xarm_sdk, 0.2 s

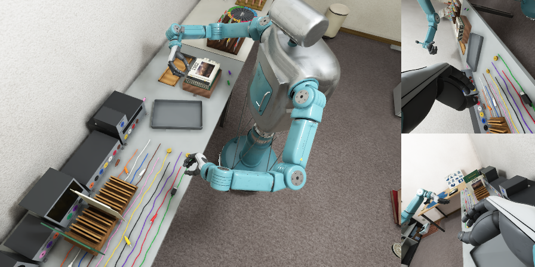R 493 -120 320, -58 73 -37, 81 56 -18, 22, tips 15 28 124, 24 65 125, 6 65 125. L 552 350 217, 66 -12 -74, 18 98 0, 14, tips 15 -32 124, 24 -62 125, 6 -62 126. Base. Camera 617 763 1110, -14 -54 -83, -98 18 5
right.set_servo_cartesian([493.1, -119.7, 319.8, -154.3, -65.8, 100.7])
right.set_gripper_position(192)
right.move_thumb(15.2, 28.5, 124.0)
right.move_index(23.7, 65.4, 125.2)
right.move_middle(6.0, 64.9, 124.9)
left.set_servo_cartesian([552.0, 349.8, 217.2, -179.8, 41.9, 169.8])
left.set_gripper_position(128)
left.move_thumb(15.3, -32.1, 124.3)
left.move_index(23.7, -61.5, 125.1)
left.move_middle(6.5, -61.7, 125.5)
base.move(0.0, 0.0, 0.0)

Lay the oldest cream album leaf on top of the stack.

right.set_servo_cartesian([493.5, -118.9, 319.7, -154.1, -65.8, 100.6])
right.set_gripper_position(191)
right.move_thumb(15.4, 28.4, 124.0)
right.move_index(23.8, 65.9, 125.2)
right.move_middle(6.5, 65.0, 124.9)
left.set_servo_cartesian([552.3, 350.5, 216.8, -179.7, 41.9, 169.9])
left.move_thumb(15.5, -31.8, 124.4)
left.move_index(23.7, -61.0, 125.1)
left.move_middle(6.5, -61.1, 124.8)
base.move(25.5, 50.9, -3.1)
